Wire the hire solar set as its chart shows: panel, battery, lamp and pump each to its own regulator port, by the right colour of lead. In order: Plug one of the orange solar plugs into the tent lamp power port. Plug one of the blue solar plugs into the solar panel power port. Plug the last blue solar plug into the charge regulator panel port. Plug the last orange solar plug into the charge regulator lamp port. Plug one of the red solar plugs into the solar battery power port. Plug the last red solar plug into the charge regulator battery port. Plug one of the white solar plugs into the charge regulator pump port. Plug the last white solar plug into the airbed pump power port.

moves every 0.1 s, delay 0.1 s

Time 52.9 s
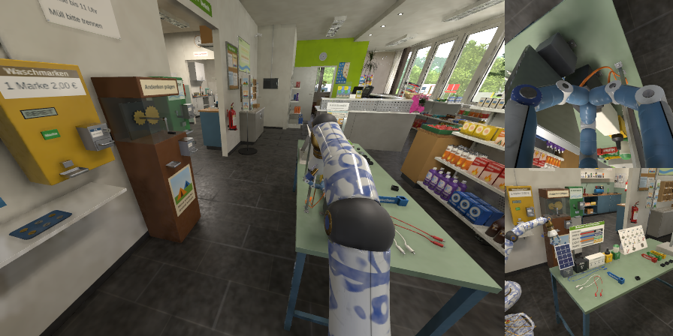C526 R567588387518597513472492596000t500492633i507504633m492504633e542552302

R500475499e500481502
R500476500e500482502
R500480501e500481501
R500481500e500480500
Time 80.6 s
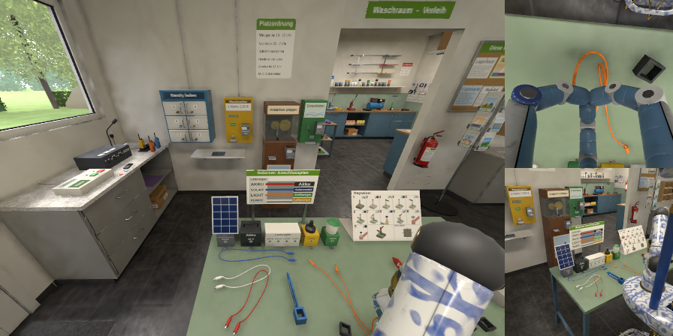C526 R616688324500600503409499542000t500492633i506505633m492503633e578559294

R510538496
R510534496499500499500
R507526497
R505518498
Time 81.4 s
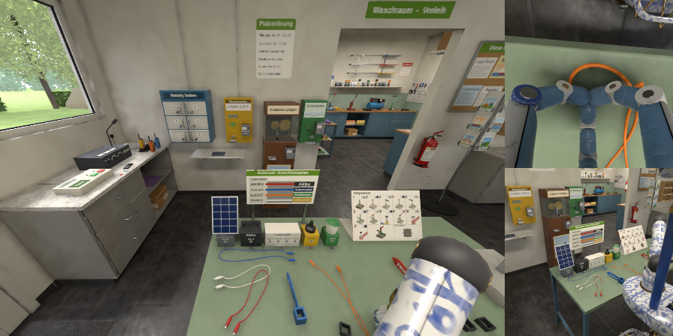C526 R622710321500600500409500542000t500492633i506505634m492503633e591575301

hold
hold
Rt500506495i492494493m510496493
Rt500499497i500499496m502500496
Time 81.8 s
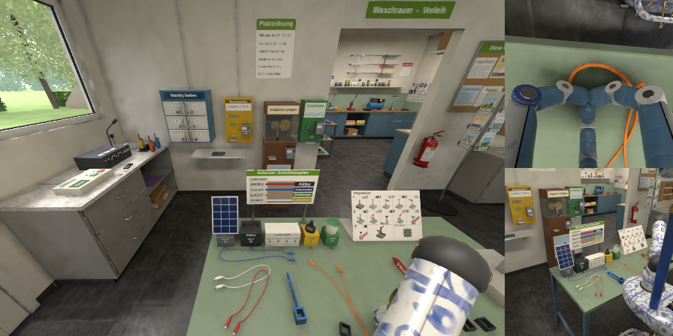C526 R622710321500600500409500543000t500492633i506505634m492503633e591575301

Rt500489499i510504498m492506498
Rt500486500i513507500m489508500
Rt500486501i513507501m488508501
Ri509505501m493505501
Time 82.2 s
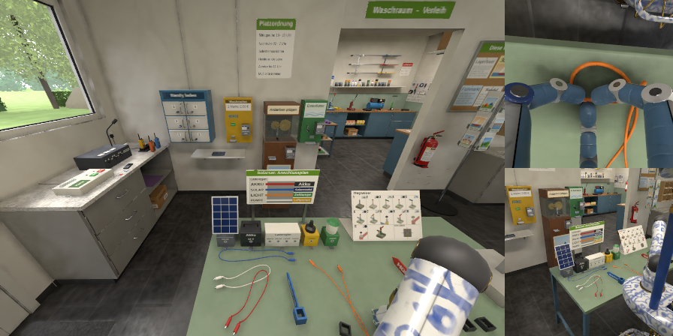C526 R622710321500600500409500543014t500484632i512507631m487507631e591575301

Ri506504501
Rt500497501i505503501
hold
hold
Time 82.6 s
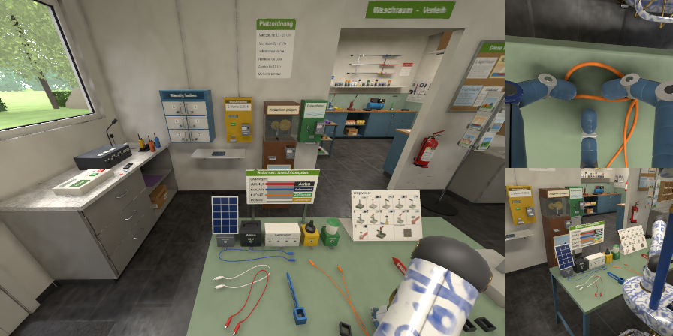C526 R622710321500600500409500543031t500476632i521512632m480512632e591575301

Ri500501500
Rt500502499i498500499m502499499
Rt500505498i495497497m504497497
Rt500507497i492495496m507495496
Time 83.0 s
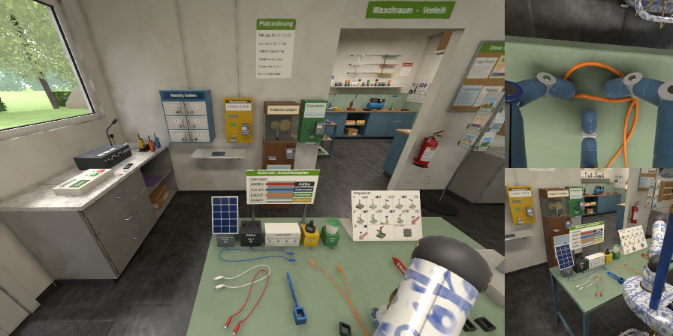C526 R622710321500600500409500543033t500476632i522513633m480512632e591575301

R500496500t500507497i492495496m507495496
R500489500t500504499m505497498
R500482500t500495503i504503504m494504504e490488497
R500475500e487483495
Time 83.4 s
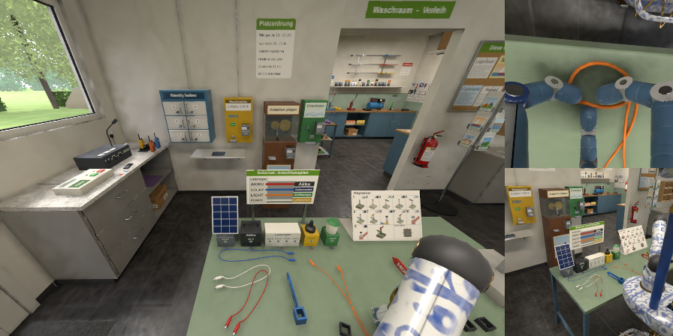C526 R622707321500600500410500543015t500483629i514508628m487507628e590573301

R500473500i505503504e487483493
R500478500
R500487500
R500494500
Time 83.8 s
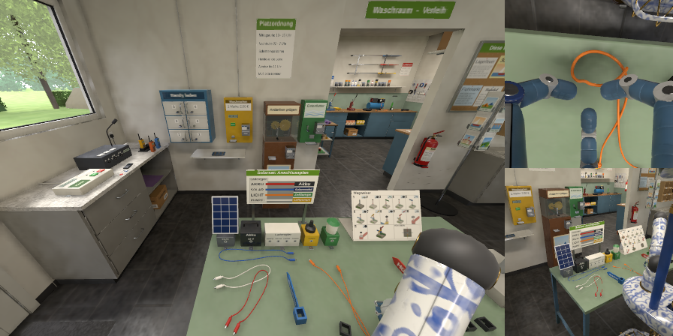C526 R622697321500600500410500543029t500477633i519511633m480511633e585566298

hold
R500500500
hold
hold
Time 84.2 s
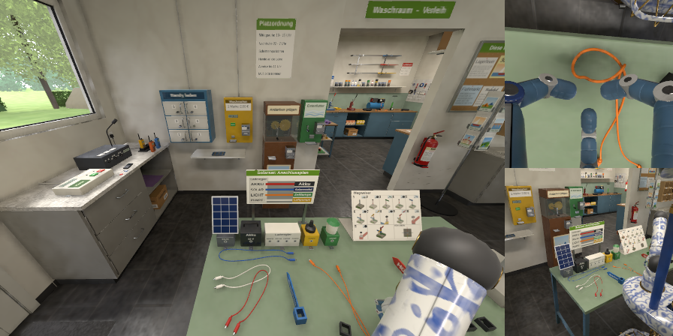C526 R622696321500600500410500543029t500477633i519511633m480511633e584565298

hold
hold
hold
hold
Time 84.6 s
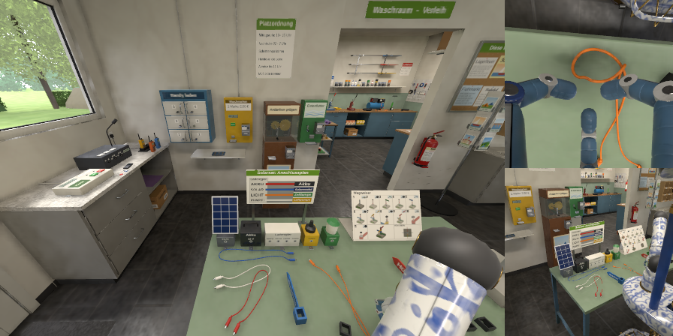C526 R622696321500600500410500543029t500477633i519511633m480511633e584565298

hold
hold
hold
hold
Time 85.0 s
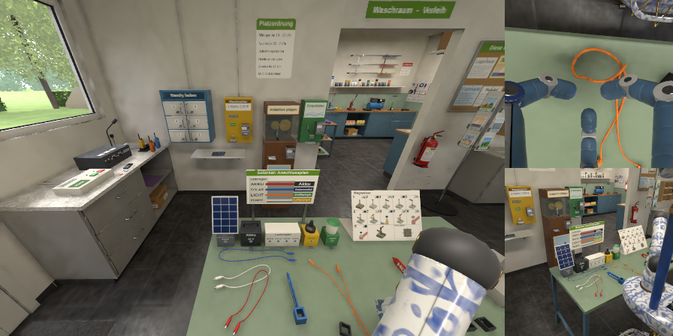C526 R622696321500600500410500543029t500477633i519511633m480511633e584565298

hold
Re498502498
R500499500e496504497
Re495504496
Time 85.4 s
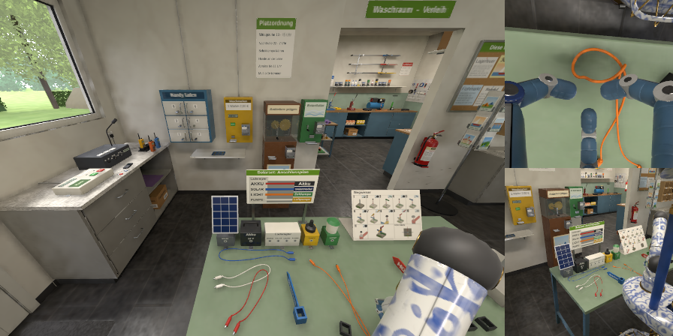C526 R622694321500600500409500543029t500477633i519511633m480512633e584564297

Re495504497
Re495505497
Re494506496
Re493507495
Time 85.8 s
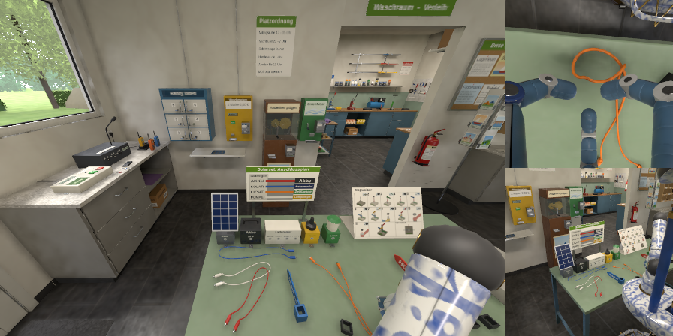C526 R622690321500600500410500543029t500477633i519511633m480512633e581561296

Re493508494
Re492509494
Re492510494
Re491510494
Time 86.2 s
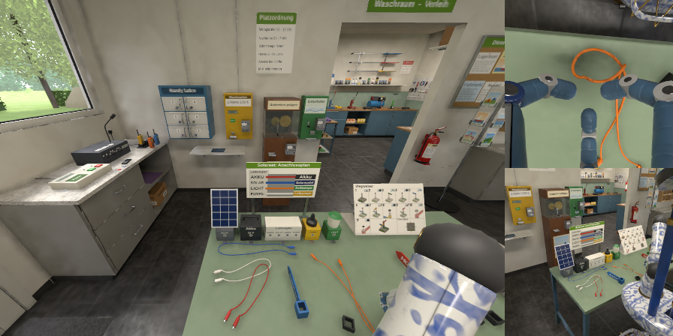C526 R622682321500600500409500543029t500477633i519511633m480512633e578557293

Re491511493
Re491512493
R501499500e491512493
Re492513493
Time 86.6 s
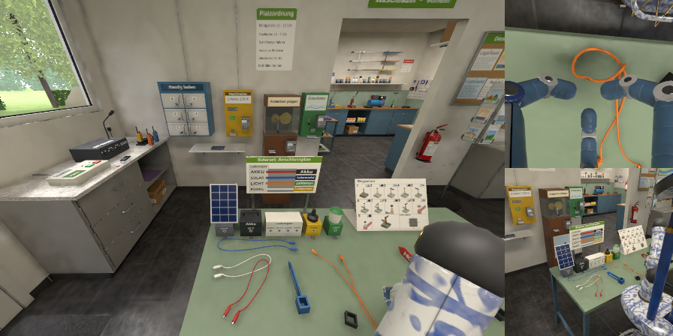C526 R622674321500600500410500543029t500477633i519511633m480512633e574553290

Re492513493
Re492514493
Re492514493
Re492515494
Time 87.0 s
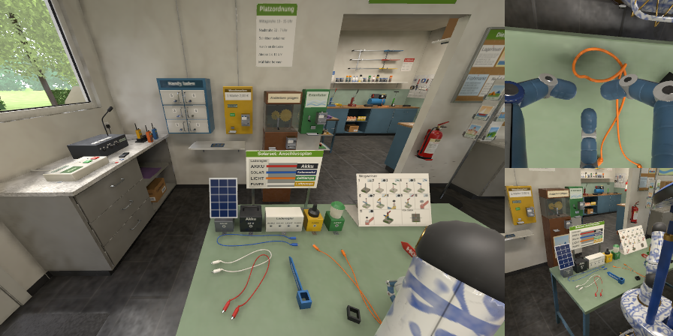C526 R622665321500600500410500543029t500477633i519511633m480512633e570550287

Re493515494
R500500501e493515494
Re493515494
Re493516494
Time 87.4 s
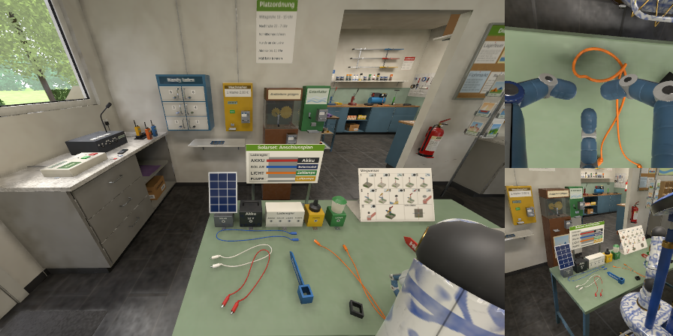C526 R622656321500600500410500543029t500477633i519511633m480512633e566547284

Re494517494
Re494517494
Re494517495
Re494517495
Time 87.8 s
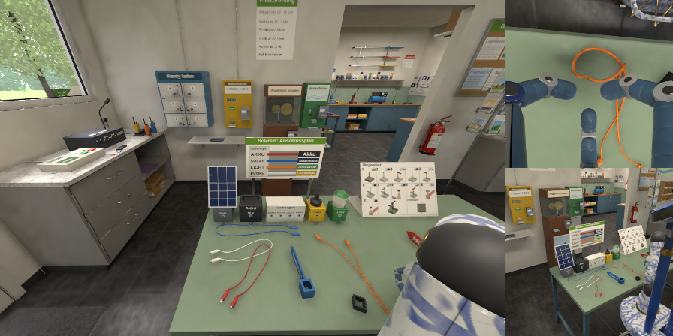C526 R622647321500600500410500543029t500477633i519511633m480512633e563545281

Re495518495
Re495518496
Re496518496
R500501500e496518496
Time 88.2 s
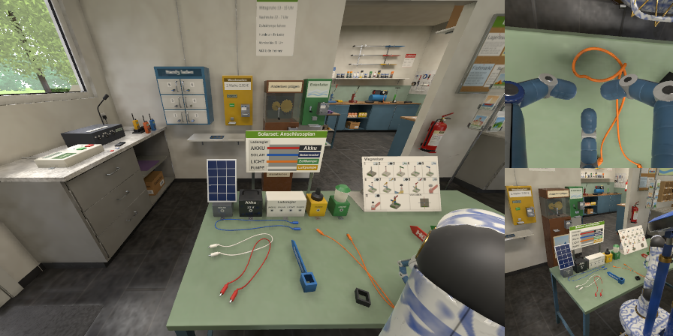C526 R622638321500600500410500543029t500477633i519511633m480512633e560543279

R501501500e497517497
Re498514498
Re498512498
Re499510499
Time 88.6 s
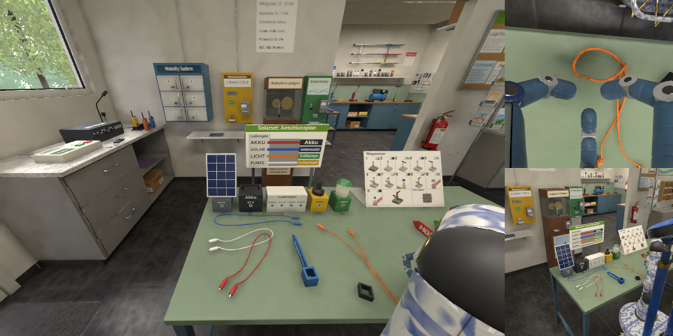C526 R622630321500600500410500543029t500477633i519511633m480512633e559543277

Re499509499
hold
Re500506500
R500501500
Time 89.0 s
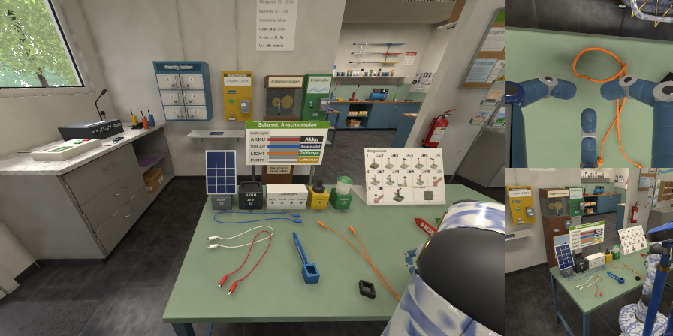C526 R622627321500600500410500543029t500477633i519511633m480512633e558543276

hold
hold
hold
R499494504
R498488510
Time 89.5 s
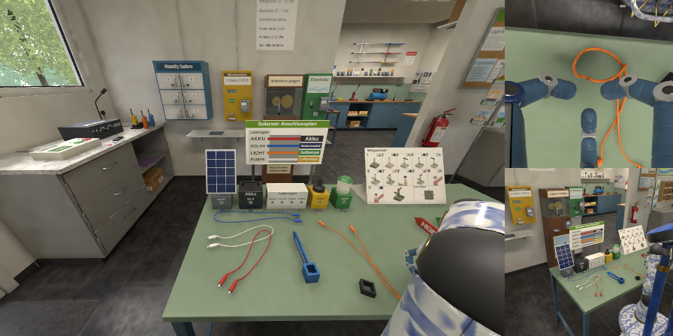C526 R622626321500600500410500543029t500477633i519511633m480512633e558543276

R496489523502497501500
R494493537504494502500
R491498549506490503500
R489500557508487503500
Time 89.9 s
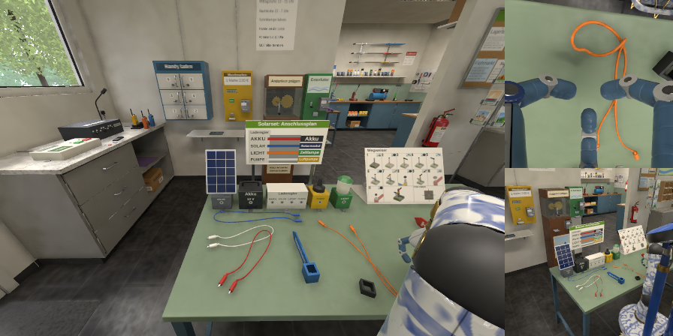C526 R620622331499600503408498539029t500477633i519511633m480512633e559544279

R489502560509486503500
R488504561510485503500
R488507561511485502500
R489512558511486502500
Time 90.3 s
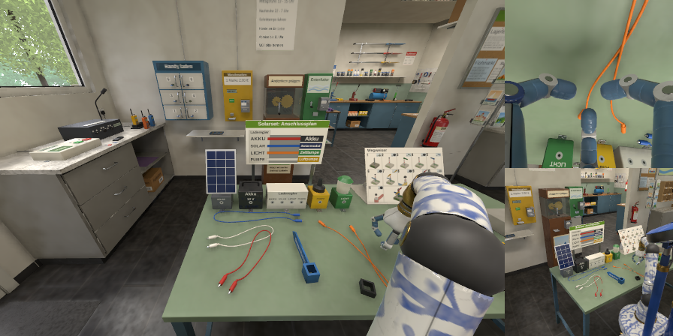C526 R616623357492599513402490518029t500477633i519511633m480512633e565550290

R491518547509489501500
R494523535507492500500
R496521522
R498516512502499500500
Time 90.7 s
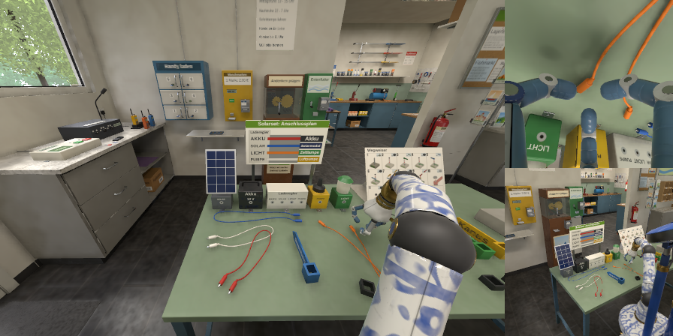C526 R612630378488597523401487499030t500477633i519511633m480512633e571558299

R499508505
R500503501
hold
hold
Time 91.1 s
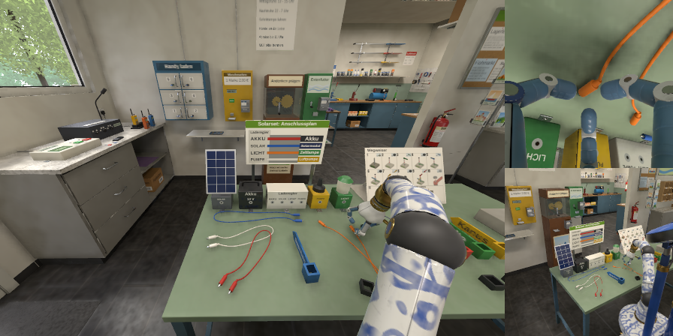C526 R611634381487596524401487498030t500477633i519511633m480512633e572560301

R497502501500502500500
R495505502500505500500
R494508502501505500500
R495510502501504500500
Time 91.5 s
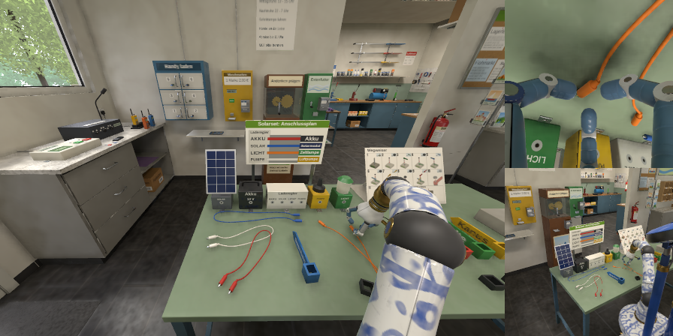C526 R610635382488596525401487502030t500477633i519511633m480512633e571559301

R497510501
R498509500
R499505500
R500502500
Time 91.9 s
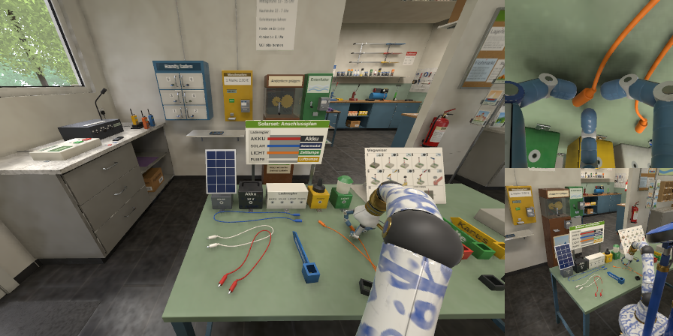C526 R609639382489596526401487505030t500477633i519511633m480512633e571559302

hold
Rt500506500i495497500m504497500
hold
Rt500506500m505497500
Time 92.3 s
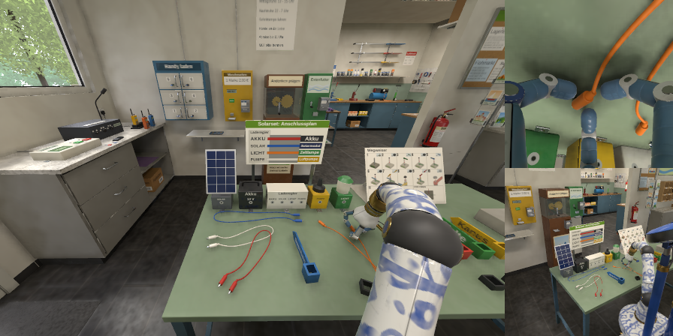C526 R609640382489596526401487505028t500478633i519511633m480511633e571559302

Rt500504500i495497500m505498500
Rt500504500i495497500m505498500
Rt500499500i495497500m501500500
Rt500501498i498499498m502498498
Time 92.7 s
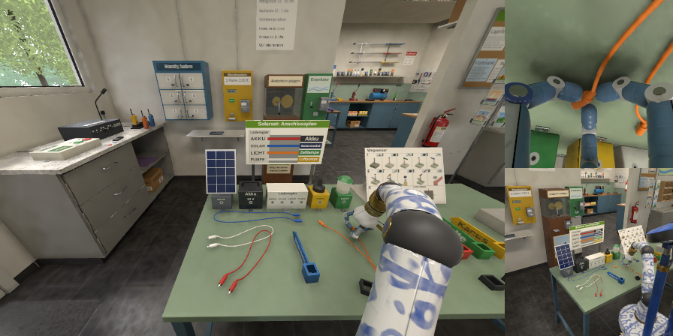C526 R609640382489596526401487505016t500484633i513508633m486509633e571559302

Rt500505497i494496495m506495496
Rt500509496i492495493m510494494
Rt500508496i492495494m509494494
hold
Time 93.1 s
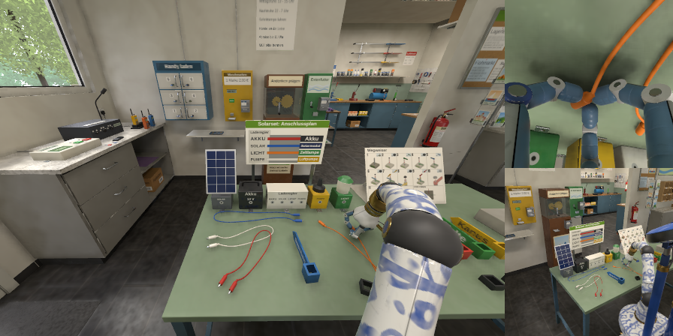C526 R609640382489596526401487505011t500485632i509507631m489508632e571559302

Rt500508496m505493495
Ri495494496
R500500500
hold
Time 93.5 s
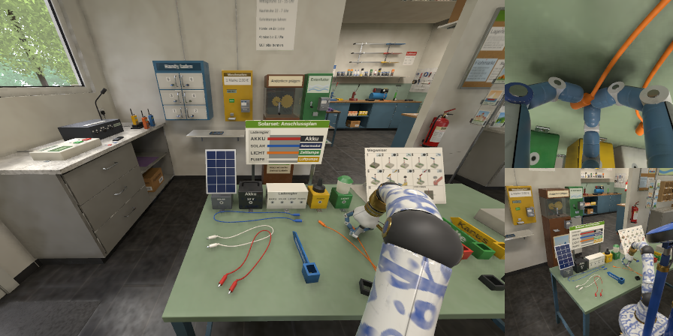C526 R609640382489596526401487505008t500485633i507507630m492508631e571559302

R500501500
hold
hold
hold
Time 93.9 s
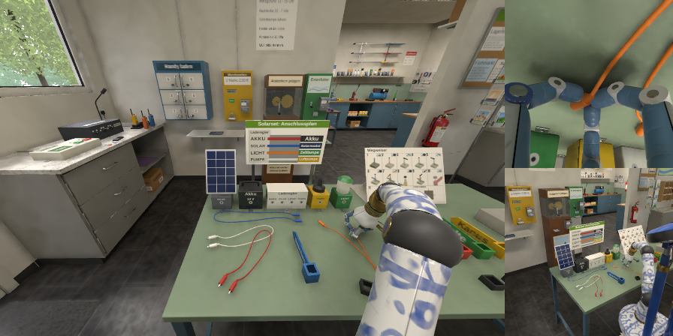C526 R609640382489596526401487505008t500485633i507506630m493508631e571559302

R500494500
R500487501
R502479504503498497500
R505474511506495495500
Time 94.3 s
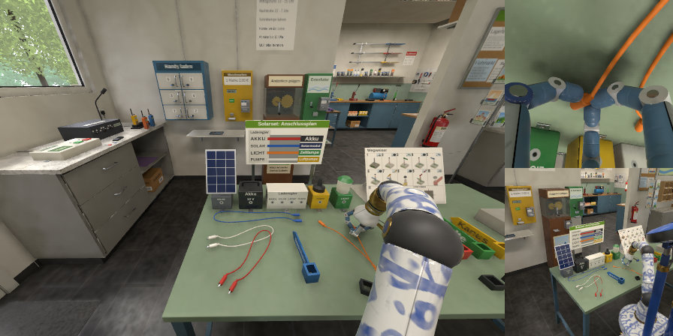C526 R609638382489596526401487505008t500485633i507506630m493508631e570559301

R510482525509492492500
R514494538512490490500
R511503540511491491500
R506507534508494493500
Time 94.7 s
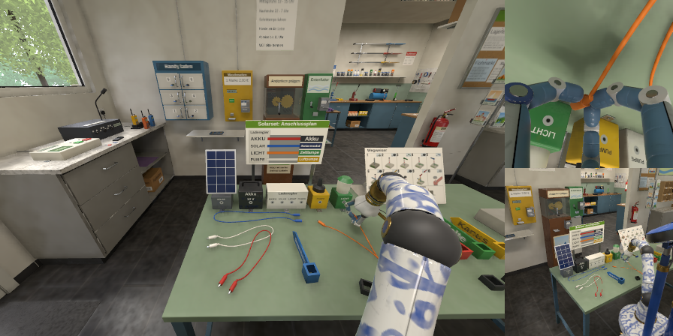C526 R613630393496593537400499493007t500485633i506506630m493508631e571560303

R502508526504497496500
R499506517502499498500
R499503509i497495498m504494497
Rt500507497i498496499m502495498
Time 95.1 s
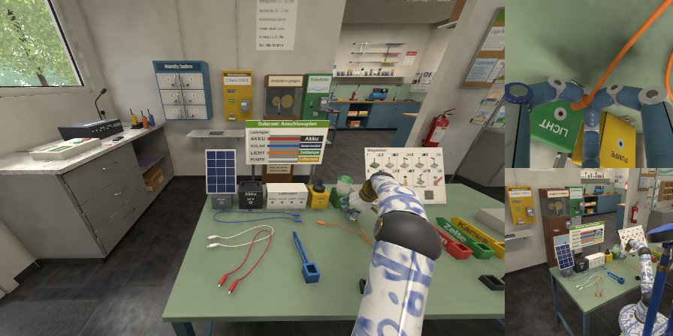C526 R615633404500590543401506487007t500485633i506506630m493508631e573566309

Ri498496498
Rt500507496
R500499501i497496498m503494497
R502496506502500500500
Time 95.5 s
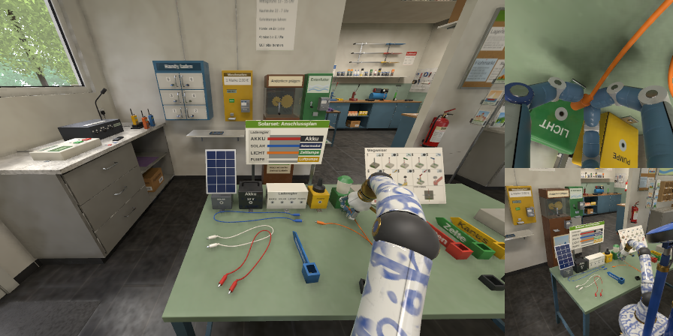C526 R615633405500590544401506487007t500485634i506506631m493508631e573566309

R504493511503500500500
R503495511
R500499509
hold
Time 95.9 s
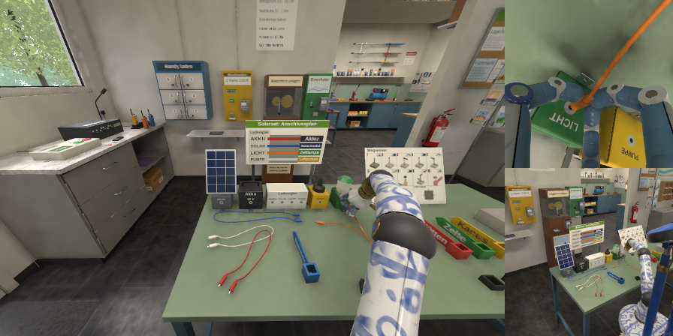C526 R616631409500589546401507488007t500485634i506506631m493508631e574568311

hold
hold
R500500502
hold
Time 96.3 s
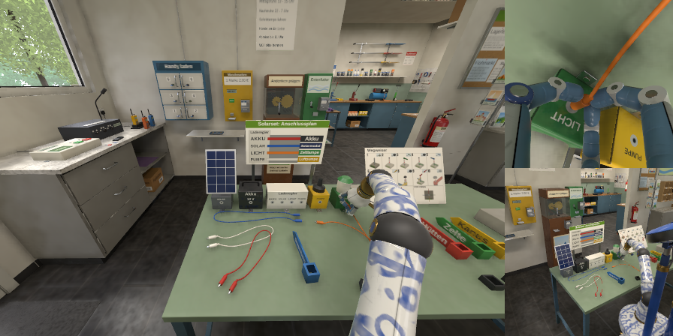C526 R616631410500589546401507488007t500485634i506506631m493508631e574569312

R500500502
hold
R500500500t500508496i496495497
hold
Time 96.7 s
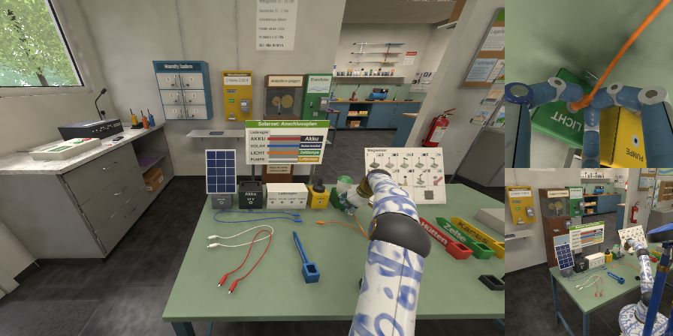C526 R616631411500589546401507487007t500485634i506506631m493508631e574570312

Rt500508495i496495496m504494496
R499499501t500510493i494494494m507492494
hold
R498498501501500500500i493494495
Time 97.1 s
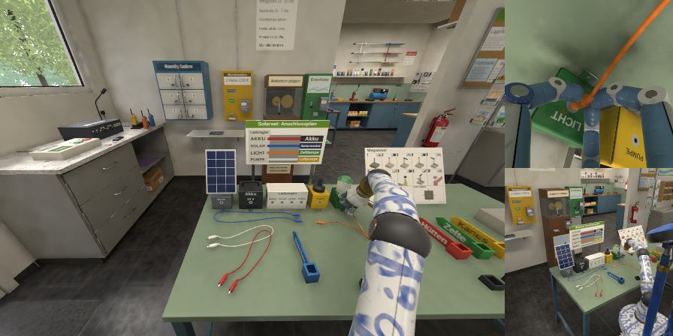C526 R615631411500589546401507488006t500485634i506506631m493508631e574570312

R498498501t500510494
R498497501
R498497501501500500500t500511493i492493493m508491492
R498498503502500500500t500512492i491492492m509491491
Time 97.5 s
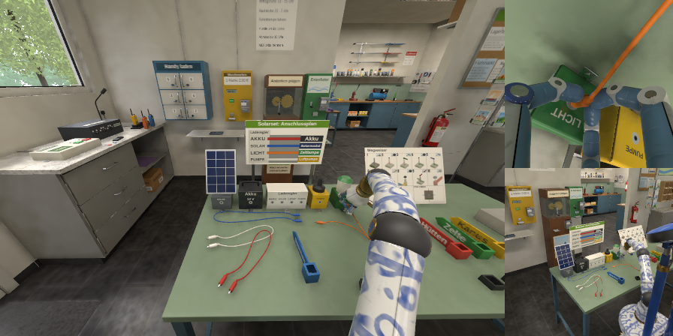C526 R615631411500588547401507488006t500485633i505506631m493508632e574569312

R499499504502500500500t500513492i490491491m511490490
R499500505502499500500
R499500506502499500500t500513492
R499500507502500500500
